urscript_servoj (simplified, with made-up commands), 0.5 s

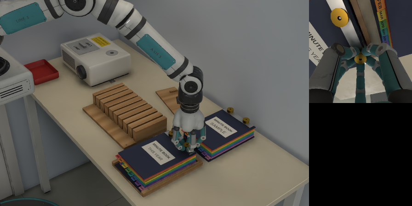R joints 47 58 75 0 46 34, 501 -467 821, 0 0 -100, 17 -99 0, 18, tips 0 -17 145, 17 -6 145, 10 14 145, -10 14 145, -17 -4 145. Torso joints 708. Base. Camera -312 -1234 1756, 54 62 -57, 76 -65 1
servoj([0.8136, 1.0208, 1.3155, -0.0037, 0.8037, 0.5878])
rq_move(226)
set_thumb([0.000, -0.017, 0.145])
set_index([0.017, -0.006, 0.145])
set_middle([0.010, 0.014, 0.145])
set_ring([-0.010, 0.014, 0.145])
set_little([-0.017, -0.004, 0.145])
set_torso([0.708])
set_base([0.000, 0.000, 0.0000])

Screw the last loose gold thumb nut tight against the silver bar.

servoj([0.8118, 1.0166, 1.3225, -0.0052, 0.7950, 1.6463])
rq_move(250)
set_thumb([0.000, -0.005, 0.138])
set_index([0.001, 0.000, 0.135])
set_middle([0.000, 0.001, 0.136])
set_ring([0.000, -0.001, 0.135])
set_little([0.002, -0.003, 0.135])
set_base([0.000, 0.000, -0.0001])
